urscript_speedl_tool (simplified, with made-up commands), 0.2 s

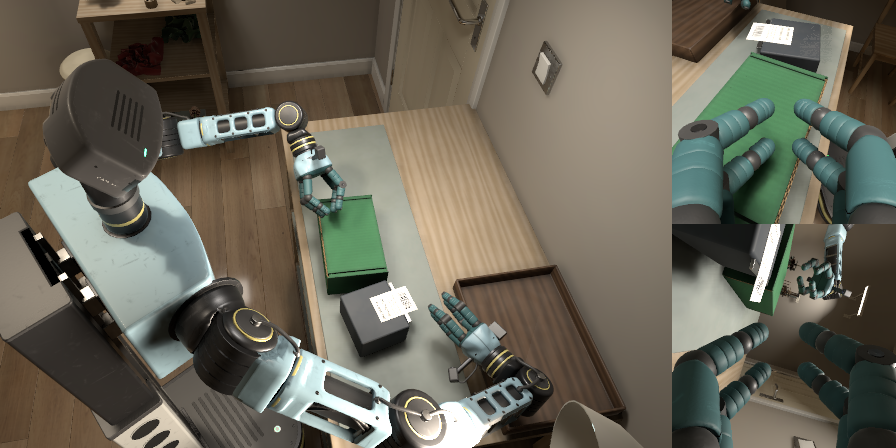R 232 956 473, -60 9 80, -29 -95 -11, 22, tips 19 -19 131, 19 19 131, -19 19 131, -19 -19 131. L 0 931 705, 39 52 -76, -87 -6 -49, 14, tips 19 15 131, 19 -15 131, -19 -15 131, -19 15 131. Base. Camera 1086, 1 82 58, 100 -2 0

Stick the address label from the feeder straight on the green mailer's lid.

right: speedl(in_tool([0.011, -0.023, 0.024, 0.00, 0.00, 0.00]), a=5)
right: rq_move(204)
right: set_thumb([0.000, 0.000, 0.000])
right: set_index([0.000, 0.000, 0.000])
right: set_middle([0.000, 0.000, 0.000])
right: set_ring([0.000, 0.000, 0.000])
left: speedl(in_tool([0.000, 0.000, 0.000, 0.00, 0.00, 0.00]), a=5)
left: rq_move(223)
left: set_thumb([0.000, 0.000, 0.000])
left: set_index([0.000, 0.000, 0.000])
left: set_middle([0.000, 0.000, 0.000])
left: set_ring([0.000, 0.000, 0.000])
set_base([0.000, 0.000, 0.00])
